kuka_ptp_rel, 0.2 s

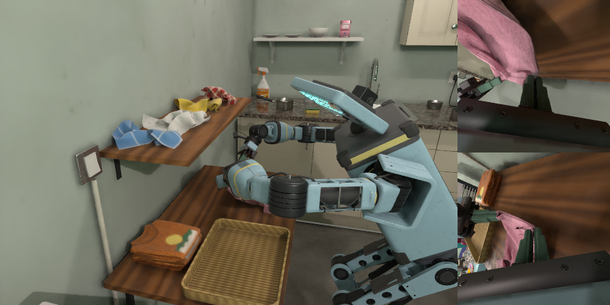R joints 104 44 -65 96 94 -53 21, 623 -110 900, 34 72 -61, 51 -68 -52, 5. L joints 134 37 -108 95 113 -26 173, 627 51 895, 35 -71 -61, 83 54 -15, 2. Torso joints 305. Base. Camera 321 1162 1491, 24 -90 -37, -97 -26 -1

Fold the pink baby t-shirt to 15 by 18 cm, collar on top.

R: PTP_REL {A1 0.54, A2 -2.91, A3 -1.38, A4 -5.44, A5 -0.49, A6 -1.36, A7 0.61}
R: GRIP(1.9)
L: PTP_REL {A1 -1.34, A2 -3.33, A3 -0.48, A4 -5.96, A5 2.59, A6 -2.28, A7 -0.54}
L: GRIP(0.0)
